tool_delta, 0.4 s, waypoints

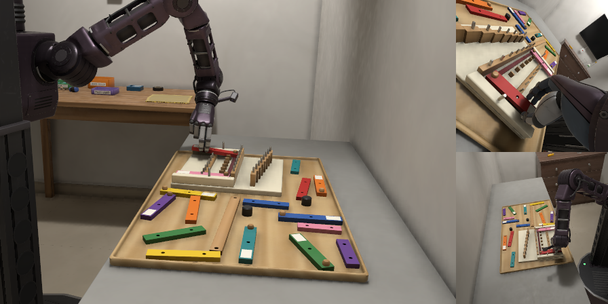R -51 348 1287, -8 100 1, -4 1 -100, 23, tips 13 22 104, 20 58 105, 5 57 105, -8 35 50, -18 35 43. Base. Camera 401, 1 27 96, 100 -4 0

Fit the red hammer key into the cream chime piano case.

R500499499500500500507t500496500i500502500m500504500r500500500l500500500 B500500500
